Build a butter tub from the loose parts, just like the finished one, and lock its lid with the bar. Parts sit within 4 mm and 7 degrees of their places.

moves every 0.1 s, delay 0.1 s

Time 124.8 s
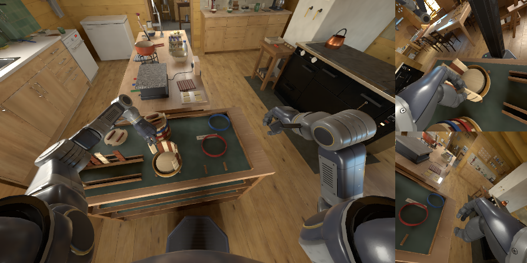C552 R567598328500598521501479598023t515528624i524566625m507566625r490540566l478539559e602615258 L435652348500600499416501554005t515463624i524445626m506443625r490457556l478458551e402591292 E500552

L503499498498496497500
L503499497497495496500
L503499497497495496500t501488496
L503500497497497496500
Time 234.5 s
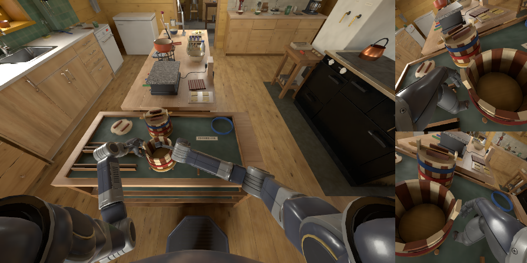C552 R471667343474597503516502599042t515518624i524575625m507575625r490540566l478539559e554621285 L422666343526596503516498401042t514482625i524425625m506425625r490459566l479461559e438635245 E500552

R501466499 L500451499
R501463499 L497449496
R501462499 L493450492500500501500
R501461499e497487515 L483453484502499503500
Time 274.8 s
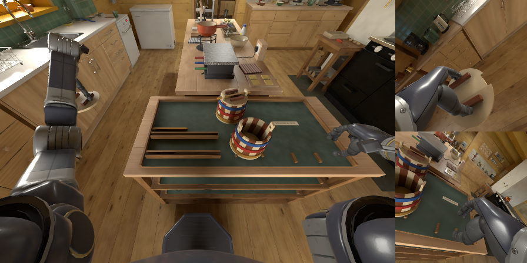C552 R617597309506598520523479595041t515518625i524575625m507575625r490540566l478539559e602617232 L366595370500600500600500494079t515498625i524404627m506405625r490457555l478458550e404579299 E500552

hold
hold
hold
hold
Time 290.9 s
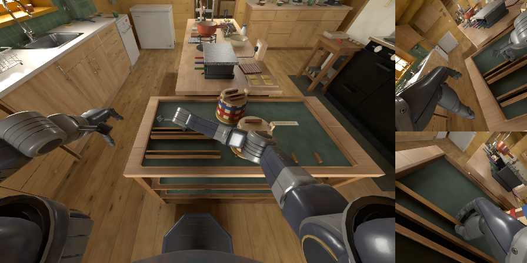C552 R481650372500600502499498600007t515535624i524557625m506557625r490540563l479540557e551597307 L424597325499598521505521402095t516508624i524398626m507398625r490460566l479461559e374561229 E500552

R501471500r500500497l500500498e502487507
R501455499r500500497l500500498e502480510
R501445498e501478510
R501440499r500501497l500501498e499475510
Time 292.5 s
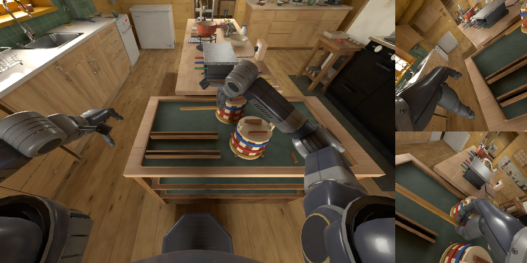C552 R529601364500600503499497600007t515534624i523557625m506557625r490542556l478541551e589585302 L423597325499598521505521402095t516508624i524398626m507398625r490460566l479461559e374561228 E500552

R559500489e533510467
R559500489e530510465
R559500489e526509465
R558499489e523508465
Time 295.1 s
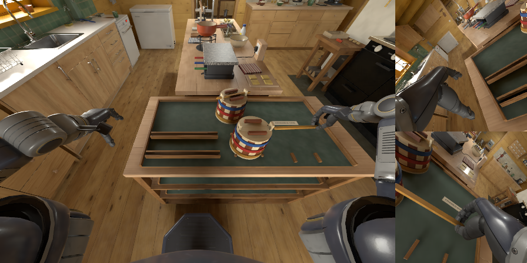C552 R634614346500600503499497600007t515534624i523557625m506557625r490542556l478541551e618597252 L423597325499598521505521402095t516508624i524398626m507398625r490460566l479461559e373561229 E500552

hold
hold
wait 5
R499498498500499503500
R498497498500499506500
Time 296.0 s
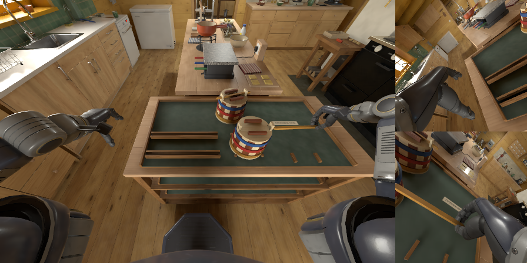C552 R634614346500600503499497600007t515534624i523557625m506557625r490542556l478541551e617597252 L423597325499598521505521402095t516508624i524398626m507398625r490460566l479461559e373561229 E500552

R498497499
hold
hold
hold
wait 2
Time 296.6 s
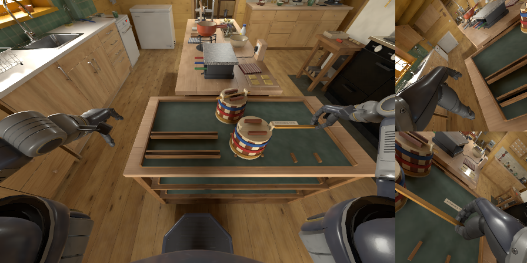C552 R633613346495600502499498600007t515534624i523557625m506557625r490542556l478541551e618597253 L423597325499598521505521402095t516508624i524398626m507398625r490460566l479461559e373561229 E500552

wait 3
R497499499
R494500499
R492500498
R491499498
R489499499
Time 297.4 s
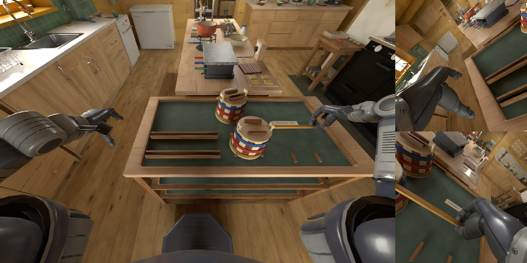C552 R631613346495600502498497600007t515534624i523557625m506557625r490542556l478541551e617597252 L423597325499598521505521402095t516508624i524398626m507398625r490460566l479461559e373561229 E500552

R489500499
R493500499499500500500
R497499499t500514495r500501499
hold
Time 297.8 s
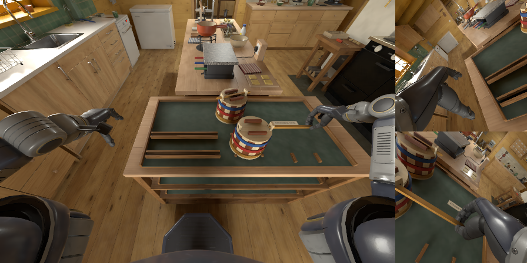C552 R627614346495600502499498600007t515534624i523557625m506557625r490542556l478541551e617599252 L423597325499598521505521402095t516508624i524398626m507398625r490460566l479461559e373561229 E500552

hold
hold
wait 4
R497499499
R494499499501500500500
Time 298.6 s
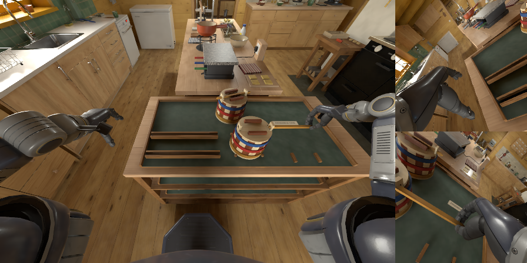C552 R627613346495600502499498600007t514534624i523557625m506557625r490543556l478541551e617598252 L423597325499598521505521402095t516508624i524398626m507398625r490460566l479461559e373561229 E500552

R493499499
R491499499
R481498499500500499500e499502498
R470498499e498504499
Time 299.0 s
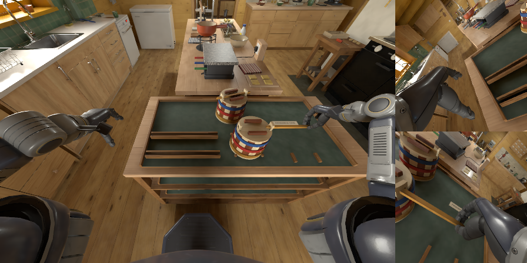C552 R624613346495600502499498600007t514534624i523557625m506557625r490543556l478541551e616600252 L423597325499598521505521402095t516508624i524398626m507398625r490460566l479461559e373561229 E500552

R464499499e496506500
R462499499
R464499499500500499500
R467499499
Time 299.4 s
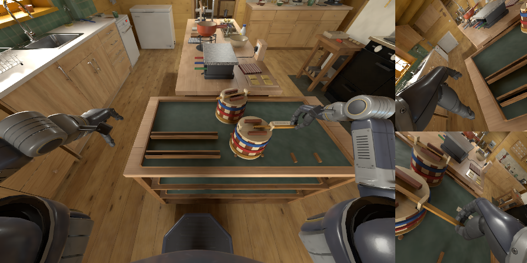C552 R608613346497600502499498600007t514534624i523556625m506557625r490543556l478541551e615602252 L423597325499598521505521402095t516508624i524398626m507398625r490460566l479461559e373561229 E500552

R474499498
R483500498
R492500499
hold
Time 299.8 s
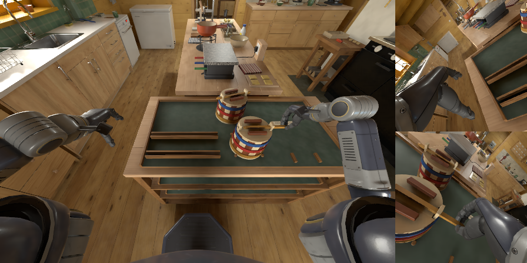C552 R598613346497600502499498600007t514534624i523556625m506557625r490543556l478541551e613604254 L423598325499598521505521402095t516508624i524398626m507398625r490460566l479461559e373561229 E500552

R500499499
R500499499
hold
hold
Rt502514496
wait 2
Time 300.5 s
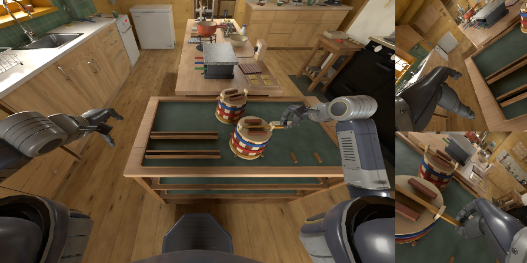C552 R598613346497600502499498600007t514534624i523556625m506557625r490543556l478541551e613604254 L423597325499598521505521402095t516508624i524398626m507398625r490460566l479461559e373561229 E500552

R497499499500501500500
R494499498500502499500
R492499498
R492500499
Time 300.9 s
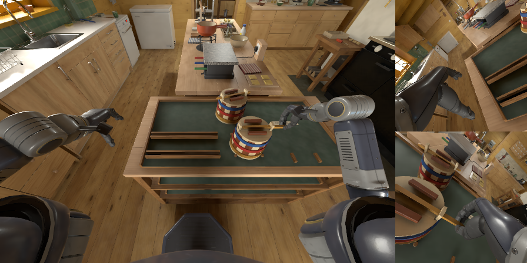C552 R596613345498600502500498600007t514534624i523556625m506557625r490543556l478541551e612604254 L423597325499598521505521402095t516508624i524398626m507398625r490460566l479461559e373561229 E500552

R493500499500500501500
R493500499
R492500499500500501500e501499501
R492500499500500501500
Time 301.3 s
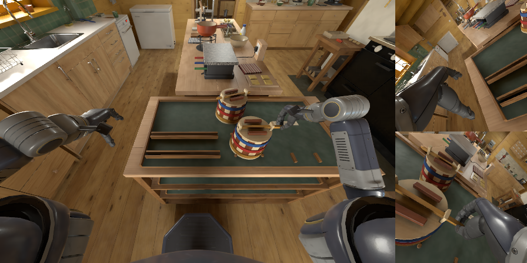C552 R593613346497600502501498600007t514534624i523556625m506557625r490543556l478541551e612605255 L423597325499598521505521402095t516508624i524398626m507398625r490460566l479461559e373561229 E500552

hold
hold
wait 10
Rt501508497i500496498m500496498
Rt500501500i500499500m500499500
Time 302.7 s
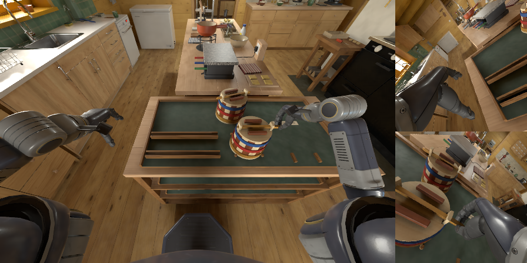C552 R592613346497600502501498600007t514534624i523556625m506557625r490543556l478541551e612604255 L423597325499598521505521402095t516508624i524398626m507398625r490460566l479461559e373561229 E500552

Rt500499500i500501500m500501500
R502499498t500498500i500503500m500503500
R507499498t500497500i500504500m500504500
R513500499t500494500i500508500m500507500r500499502l500499501
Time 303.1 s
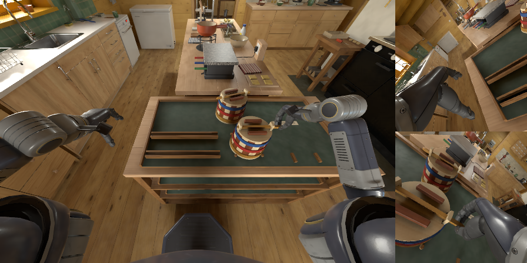C552 R592613345497600502501498600011t514532625i524558625m507558625r490543556l478541551e612604255 L423597325499598521505521402095t516508624i524398626m507398625r490460566l479461559e373561229 E500552

R521500499t500496500m500506500r500499504l500499503
R526500498t501498500r500498507
R521500494l501499505
R513501490r500499503
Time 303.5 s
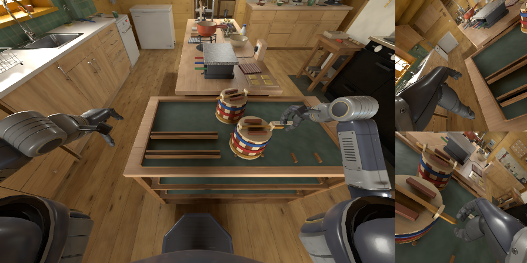C552 R600613345496600502501498600023t514528624i524565625m507565625r490541560l478540553e613604253 L423597325499598521505521402095t516508624i524398626m507398625r490460566l479461559e373561229 E500552

R504502487r500500502l500500503
R498502488r500500502l500500502
R492501492l500499502
R487500496r500500502l501499502e500501499
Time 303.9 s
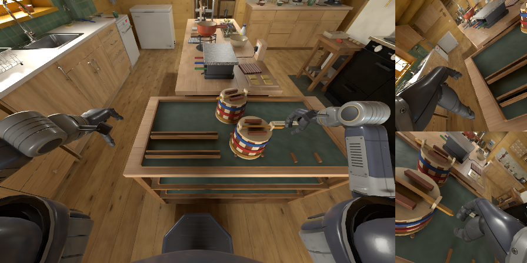C552 R603614341496600502501498600023t515528625i524566625m507565625r490541564l478540557e612606249 L423597325499598521505521402095t516508624i524398626m507398625r490460566l479461559e373561229 E500552

R485500499e500500501
R485499500e499501503
R488499499r500500501e499501503
R493500499
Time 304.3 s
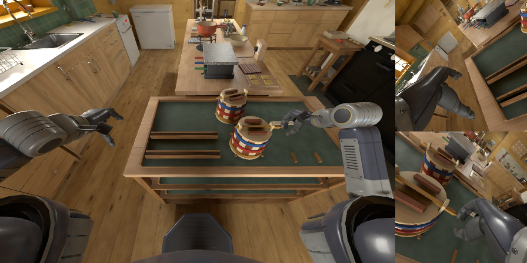C552 R597614340497600502501498600023t515528625i524566625m507565625r490540566l479539559e612607249 L423597325499598521505521402095t516508624i524398626m507398625r490460566l479461559e373561229 E500552

R497500499
R499499499
R504496499
R507494499
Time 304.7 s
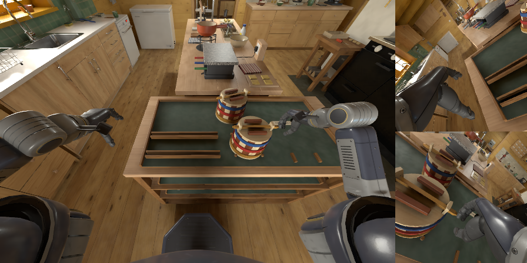C552 R595614340497600502501498600023t515528625i524566625m507565625r490540566l479539559e612607250 L423597325499598521505521402095t516508624i524398626m507398625r490460566l479461559e373561229 E500552

R505495499
R502498499
hold
hold
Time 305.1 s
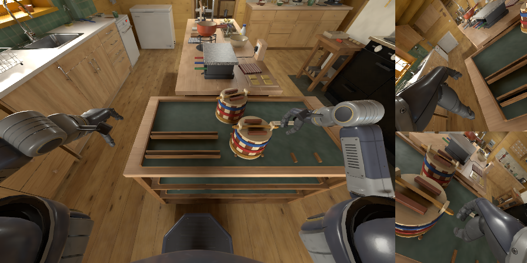C552 R597613340496600502501498600023t515528625i524566625m507565625r490540566l479539559e612606250 L423597325499598521505521402095t516508624i524398626m507398625r490460566l479461559e373561229 E500552

R505492499t500492500i500508500m500509500
R510482499t500484500i500517500m500517500
R515474499t500484500m500516500
R517470499
